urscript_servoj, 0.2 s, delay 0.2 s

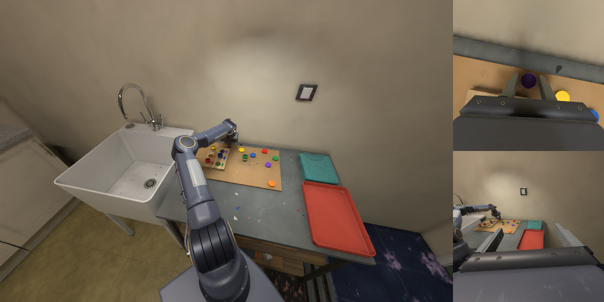R joints 8 -17 -33 111 59 88 69, 335 -287 1225, 57 81 -10, 82 -57 5, 110. L joints 76 59 65 61 94 -55 36, 482 716 848, 29 36 -88, 77 -63 0, 43. Torso joints 487. Base. Head 56 43. Camera 18 70 1507, 41 61 -68, 83 -56 0
servoj([0.1341, -0.2918, -0.5741, 1.9314, 1.0299, 1.5352, 1.2033]) # right
rq_move(0) # right
servoj([1.3293, 1.0234, 1.1370, 1.0670, 1.6399, -0.9642, 0.6358]) # left
rq_move(155) # left
set_torso([0.487])
set_base([0.000, 0.000, 0.0000])
set_head([0.9740, 0.7458])

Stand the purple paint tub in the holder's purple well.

servoj([1.3262, 1.0277, 1.1345, 1.0626, 1.6397, -0.9647, 0.6344]) # left
rq_move(190) # left
set_base([0.000, 0.000, -0.0002])
